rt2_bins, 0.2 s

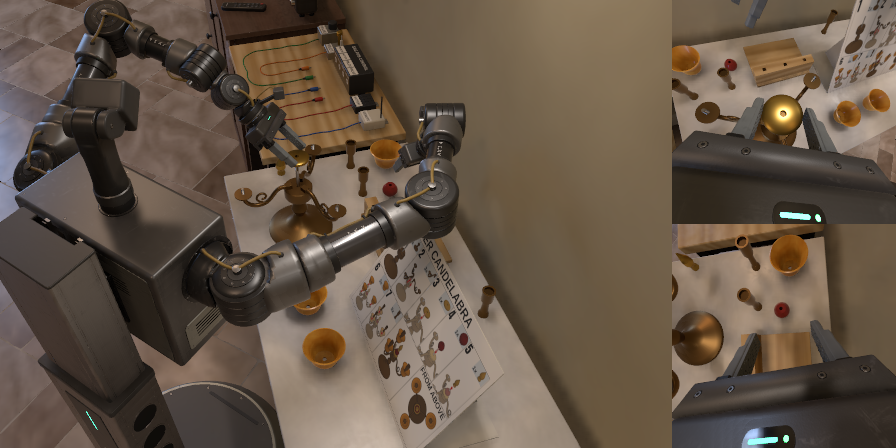R 713 -252 174, 30 46 -83, 84 -55 0, 71. L 507 -45 255, 22 -68 -70, -95 -31 0, 55. Base. Camera -399 -776 1215, 57 39 -72, 56 -83 -1

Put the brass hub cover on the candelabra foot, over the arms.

0 140 147 99 120 133 130 104 128 128 124 128 128 128 150 128 128 128
